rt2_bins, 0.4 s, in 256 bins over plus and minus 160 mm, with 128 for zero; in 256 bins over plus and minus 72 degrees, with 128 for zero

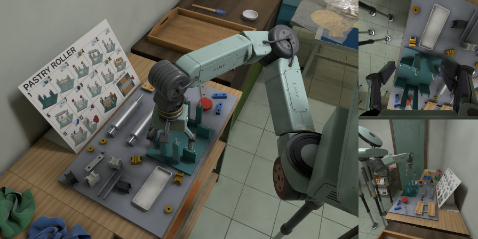R 572 41 187, -1 -1 -100, 95 31 -1, 93. Camera 345 428 845, 30 -56 -77, -88 -47 0

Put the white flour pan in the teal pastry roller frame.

0 146 173 80 128 128 98 97
